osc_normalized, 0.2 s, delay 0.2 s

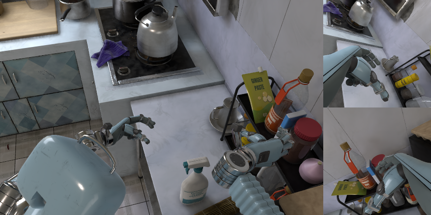R 499 -351 506, 78 46 -43, 43 -89 -16, 108, tips 16 23 126, 25 155 127, 7 155 127, -11 156 122, -28 156 103. L 519 25 293, 12 -95 -29, -94 -20 27, 89, tips 16 -37 129, 26 -141 128, 6 -143 128, -10 -63 71, -20 -61 61. Camera -143 -274 1236, 63 23 -74, 37 -93 2

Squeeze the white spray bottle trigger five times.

[0.000, 0.000, 0.000, 0.000, 0.000, 0.000, -1.00, 0.000, 0.000, 0.000, 0.000, 0.000, 0.000, 0.000, 0.000, 0.000, 0.000, 0.000, 0.000, 0.000, 0.000, 0.000, 0.008, -0.127, -0.047, -0.037, 0.015, -0.204, -0.72, 0.000, 0.000, 0.000, 0.000, 0.000, 0.000, 0.000, 0.000, 0.000, 0.000, 0.000, 0.000, 0.000, 0.000, 0.000]
